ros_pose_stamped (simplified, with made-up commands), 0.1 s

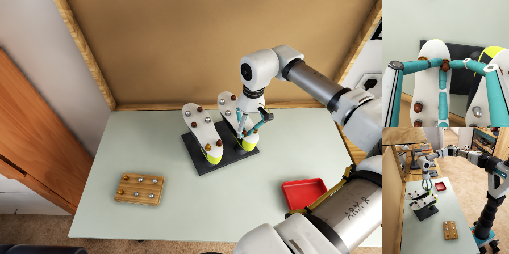R 485 -447 180, 0 0 -100, 23 97 0, 13, tips 0 -12 199, 7 10 198, -14 1 199. Camera 39 -208 852, 61 -6 -79, -19 -98 -7
pose: {position: {x: 0.4852, y: -0.4474, z: 0.1800}, orientation: {x: -0.115, y: -0.993, z: -0.001, w: 0.002}}
gripper: {position: 0.0126}
thumb: {thumb_x: 0.0000, thumb_y: -0.0121, thumb_z: 0.1990}
index: {index_x: 0.0066, index_y: 0.0100, index_z: 0.1984}
middle: {middle_x: -0.0139, middle_y: 0.0014, middle_z: 0.1993}

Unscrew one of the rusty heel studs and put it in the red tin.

pose: {position: {x: 0.4867, y: -0.4474, z: 0.1804}, orientation: {x: -0.065, y: -0.998, z: 0.000, w: -0.001}}
gripper: {position: 0.0122}
thumb: {thumb_x: 0.0000, thumb_y: 0.0067, thumb_z: 0.1921}
index: {index_x: -0.0066, index_y: -0.0129, index_z: 0.1894}
middle: {middle_x: 0.0170, middle_y: -0.0016, middle_z: 0.1872}
